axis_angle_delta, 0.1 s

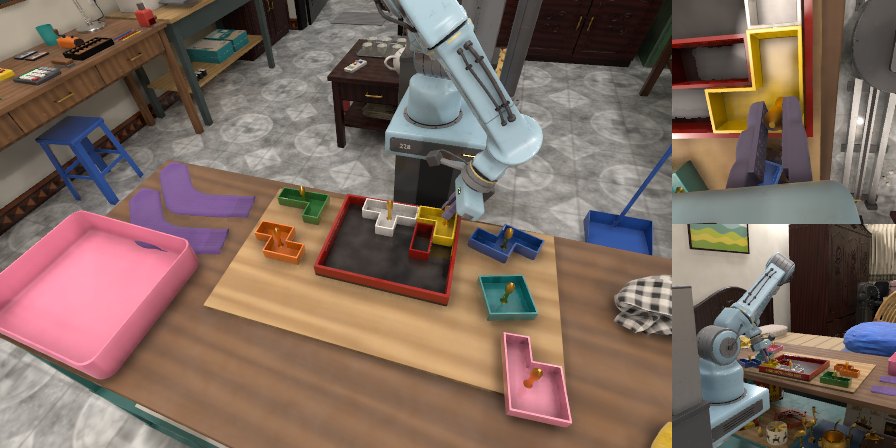R 444 107 71, 8 -44 -90, -98 -17 0, 13. Base. Camera 1033 124 625, -62 -30 -72, -36 93 -8

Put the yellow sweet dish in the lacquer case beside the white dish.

position: 0.0 0.0 -0.5; rotation: -0.03 -0.94 0.35 0.1; gripper: 0.8
base: 0.0 0.0 0.0
